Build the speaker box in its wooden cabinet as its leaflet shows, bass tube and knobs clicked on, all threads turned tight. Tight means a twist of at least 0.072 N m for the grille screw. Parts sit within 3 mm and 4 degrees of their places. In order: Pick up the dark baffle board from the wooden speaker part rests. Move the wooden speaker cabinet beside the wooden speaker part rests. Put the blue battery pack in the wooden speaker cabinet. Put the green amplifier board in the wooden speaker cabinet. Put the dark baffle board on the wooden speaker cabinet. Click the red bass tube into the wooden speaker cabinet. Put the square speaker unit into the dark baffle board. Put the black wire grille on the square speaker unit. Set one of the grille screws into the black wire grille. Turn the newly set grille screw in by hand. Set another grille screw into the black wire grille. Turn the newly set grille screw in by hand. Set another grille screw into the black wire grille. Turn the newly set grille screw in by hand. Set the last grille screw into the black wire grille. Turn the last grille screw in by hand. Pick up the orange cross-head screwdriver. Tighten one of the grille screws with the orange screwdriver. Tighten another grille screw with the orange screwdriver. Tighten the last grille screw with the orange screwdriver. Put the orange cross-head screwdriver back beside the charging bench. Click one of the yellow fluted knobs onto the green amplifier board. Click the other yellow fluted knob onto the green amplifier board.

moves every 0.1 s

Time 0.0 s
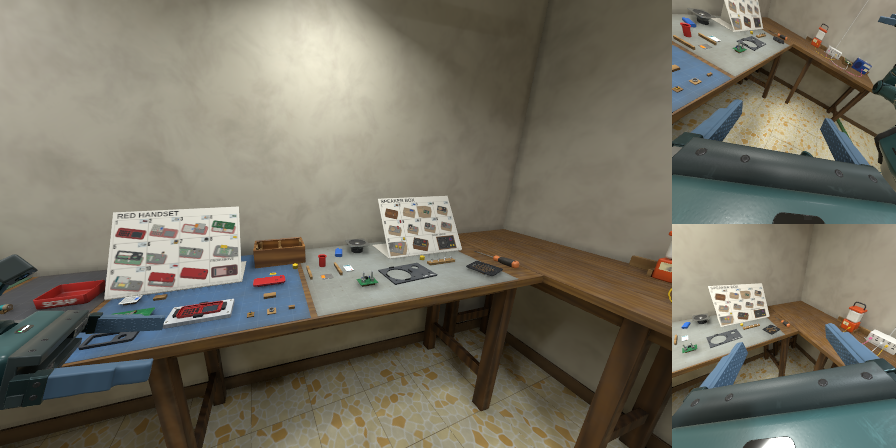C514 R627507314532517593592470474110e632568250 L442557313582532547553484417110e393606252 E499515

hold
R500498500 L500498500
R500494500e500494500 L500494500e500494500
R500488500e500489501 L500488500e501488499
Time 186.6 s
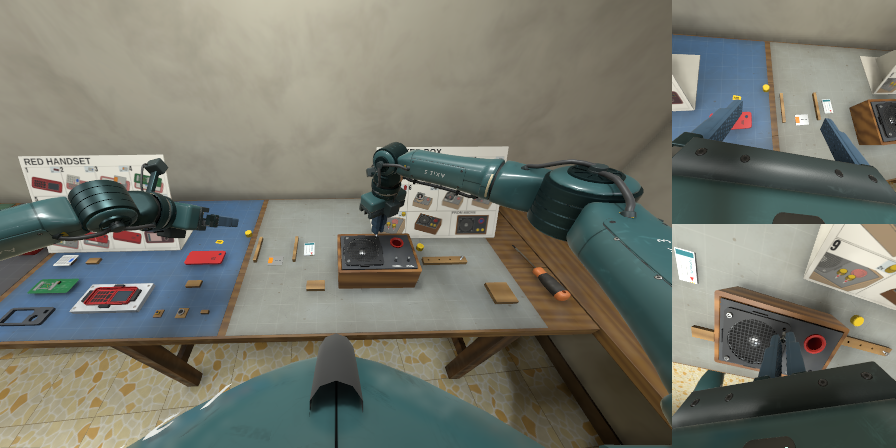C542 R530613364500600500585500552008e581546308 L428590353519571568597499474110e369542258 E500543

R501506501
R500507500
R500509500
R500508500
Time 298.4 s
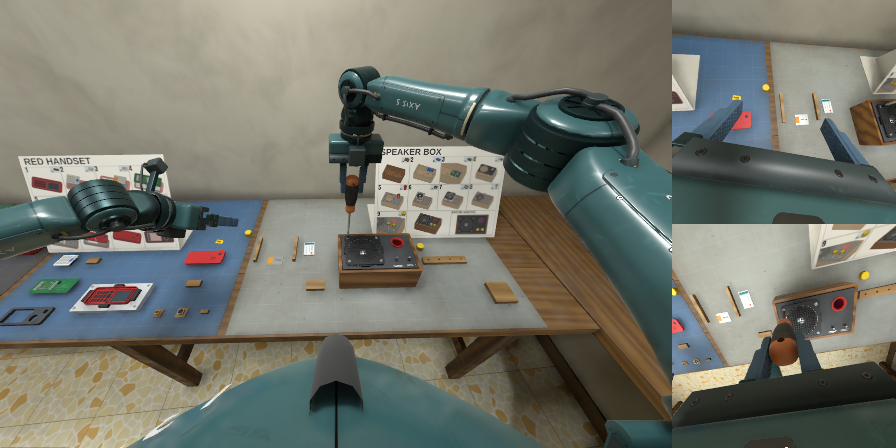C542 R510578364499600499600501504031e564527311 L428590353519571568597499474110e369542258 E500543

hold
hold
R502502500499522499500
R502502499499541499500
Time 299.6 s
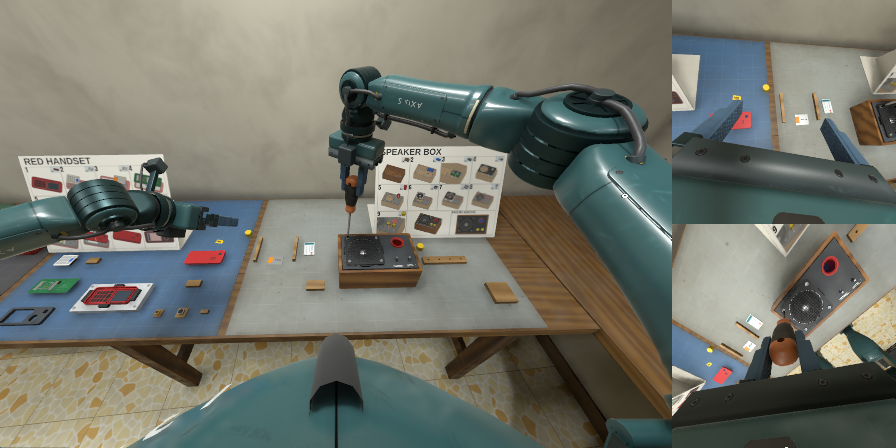C542 R511578364499600500578501438031e566526310 L428590353519571568597499474110e369542258 E500543

R501502499499513499500
hold
hold
R501502499499499499500
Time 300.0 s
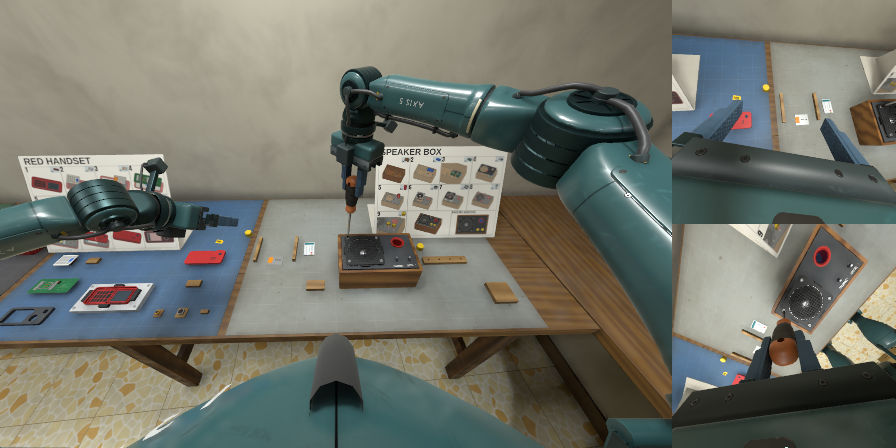C542 R511578364499600500571501430031e566525310 L428590353519571568597499474110e369542258 E500543

R501500500499497499500
R501494500499497499500
R502488499499496499500
R505489500500484499500
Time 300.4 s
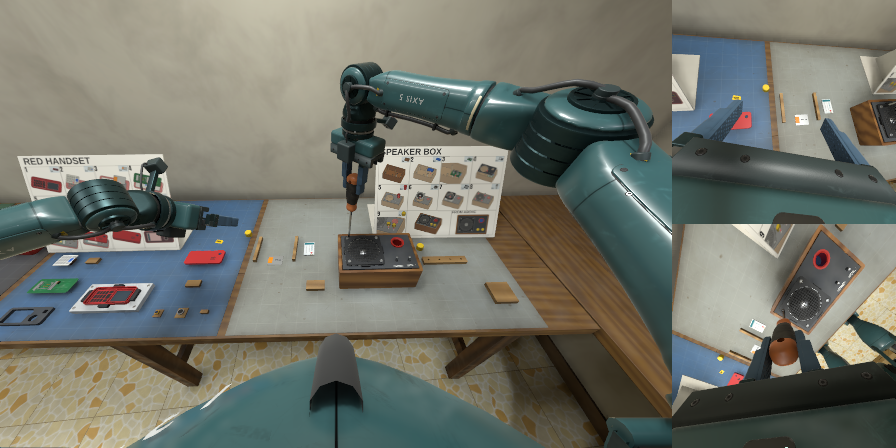C542 R511576363500600499574499433031e565524310 L428590353519571568597499474110e369542258 E500543

R510495502501470500500
R514499503501460501500
R515500502501454501500
R515500502501451500500
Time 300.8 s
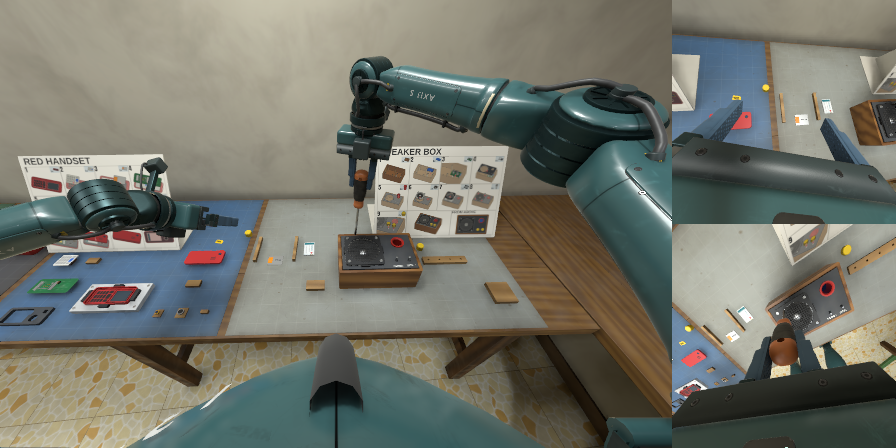C542 R517575364500600499598500481031e569525310 L428590353519571568597499474110e369542258 E500543

R515500501501449500500
R517500501501449500500
R517500501501449500500
R516500500501450500500
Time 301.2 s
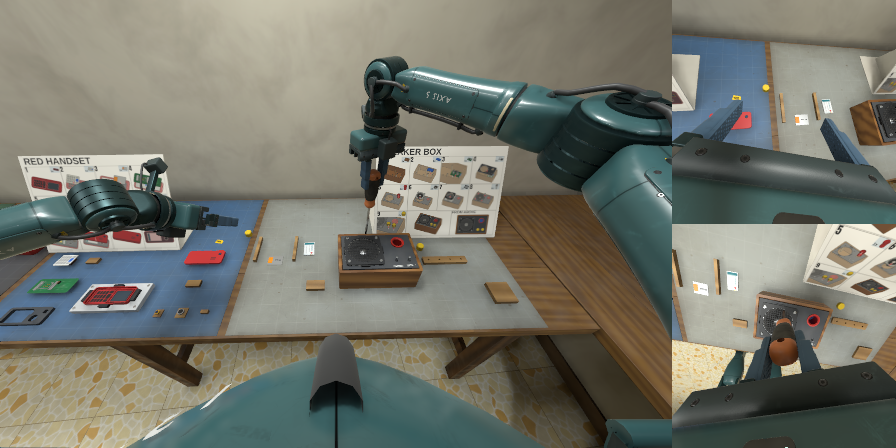C542 R523575365501600500585499553031e574526309 L428590353519571568597499474110e369542258 E500543

R515500500501452501500
R514500500500456501500
R512500500500463500500
R507500499501477500500
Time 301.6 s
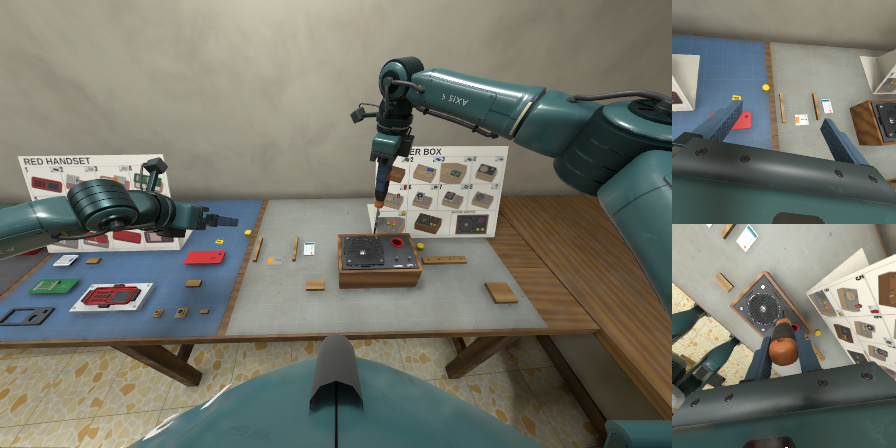C542 R529575365501600501536499593031e579527308 L428590353519571568597499474110e369542258 E500543

hold
hold
hold
R500503498
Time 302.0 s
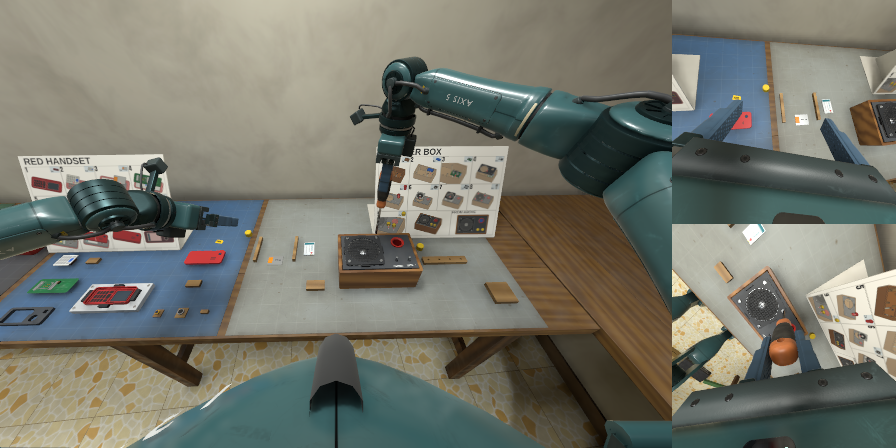C542 R530575365500600501529499596031e581527308 L428590353519571568597499474110e369542258 E500543

R501505496
R502505497
R501504499
R500506500
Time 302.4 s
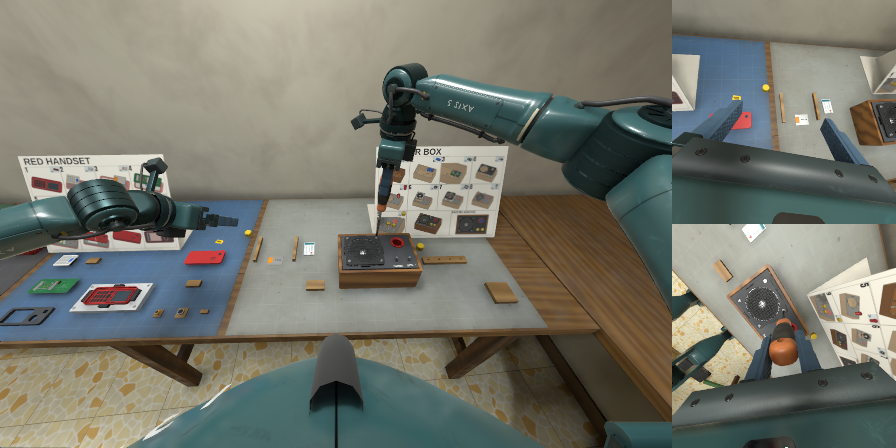C542 R530578364500600501529499596031e582528307 L428590353519571568597499474110e369542258 E500543

R500507500
R500505500
hold
hold
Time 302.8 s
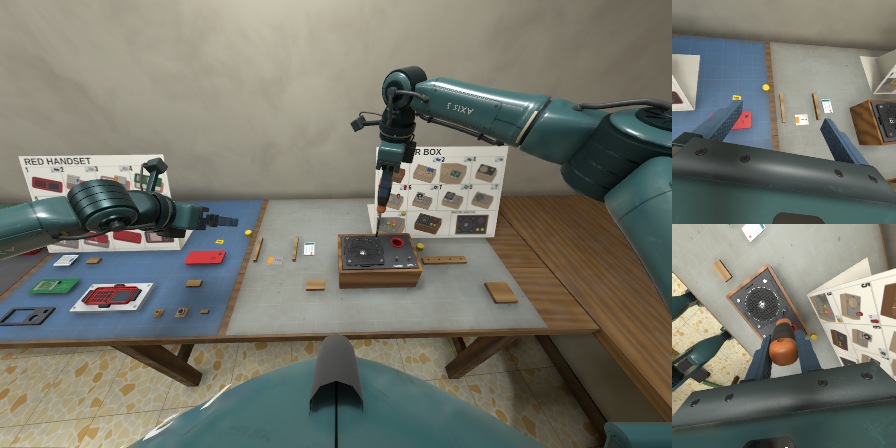C542 R530578364500600502529498596031e582529308 L428590353519571568597499474110e369542258 E500543

R500504501499521500500e499498500
R500504502499542500500e498496500
R500502502499551499500
R500502501499549499500
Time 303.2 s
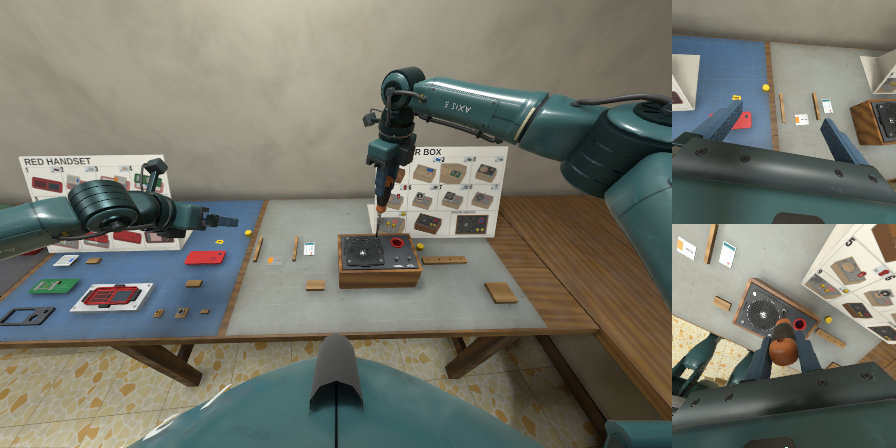C542 R530579364501600501576499565031e581528308 L428590353519571568597499474110e369542258 E500543

R500502501499532500500
hold
hold
R500502500
R500502500500504500500
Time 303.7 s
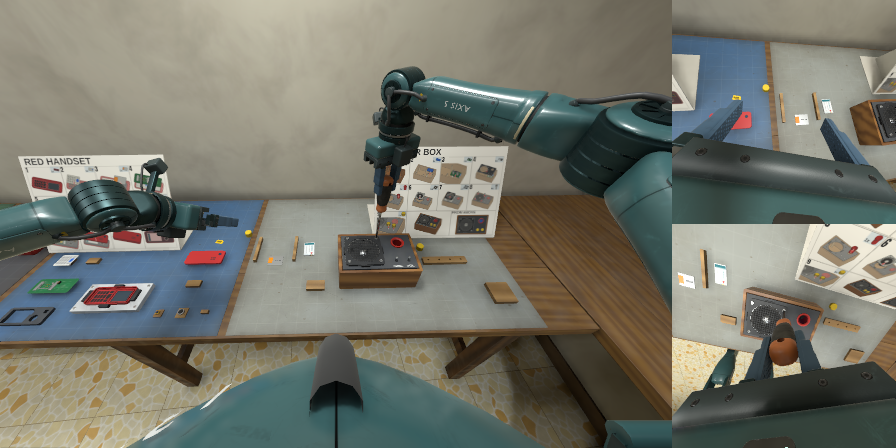C542 R531579364501600500587499549031e581527308 L428590353519571568597499474110e369542258 E500543

R501502501500523500500
R501503501499539500500
R501503501499531500500
hold
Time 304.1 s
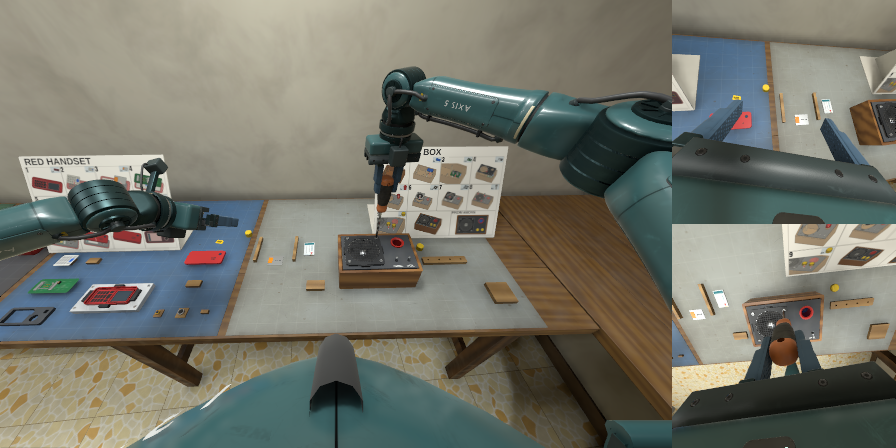C542 R531579365501600500599499514031e581527308 L428590353519571568597499474110e369542258 E500543

hold
hold
R500502500500499500500
R500500500500497500500
R500493501
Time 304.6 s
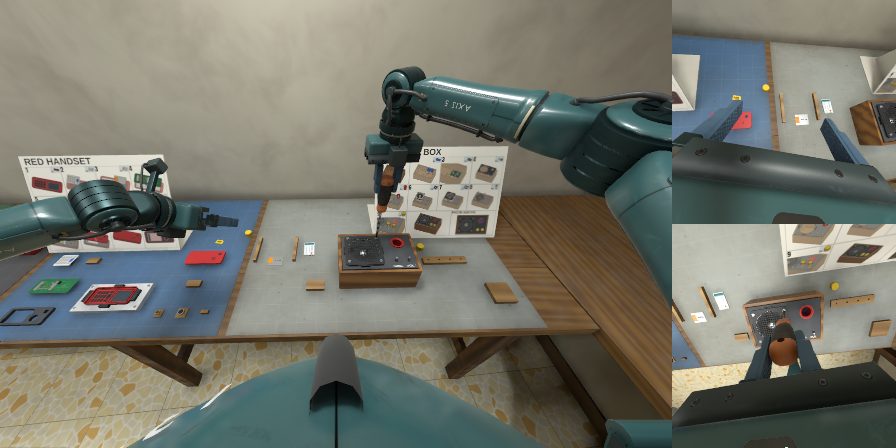C542 R531579365501600500599499514031e581527308 L428590353519571568597499474110e369542258 E500543

R500485501
R499486500
hold
hold
